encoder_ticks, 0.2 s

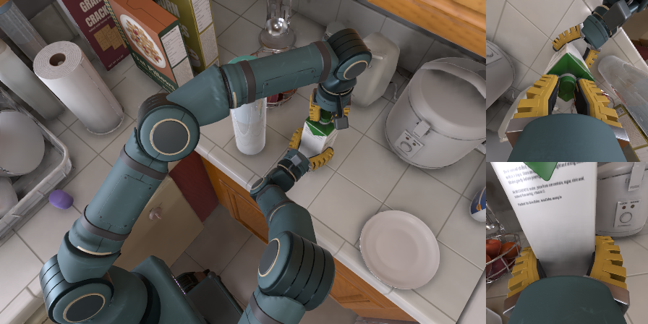R joints -24 71 5 93 20 -74 -30, 685 137 1050, 99 13 1, 13 -99 0, 63. L joints 0 52 21 51 -36 86 -118, 693 138 1181, 0 0 -100, -67 74 0, 21. Torso joints 186. Camera 310 -79 1845, 22 34 -91, 77 -63 -5
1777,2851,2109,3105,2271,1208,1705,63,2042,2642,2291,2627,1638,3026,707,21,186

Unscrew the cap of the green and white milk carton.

1777,2849,2110,3109,2273,1208,1704,53,2041,2641,2286,2629,1642,3022,737,6,186
